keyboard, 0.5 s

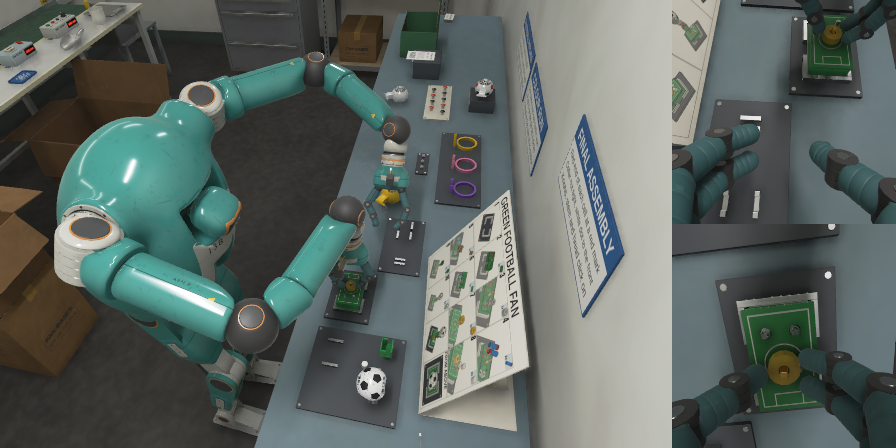R -13 873 651, 0 100 0, -96 0 28, 23, tips 0 -21 145, 12 19 146, -12 19 147. L 84 829 804, -13 82 -56, -98 0 22, 37, tips 0 28 145, 12 -26 147, -12 -27 147. Base. Camera 936, -4 72 70, 100 6 0

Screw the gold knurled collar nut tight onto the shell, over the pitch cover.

R> w1 q61 middle 0 1 0
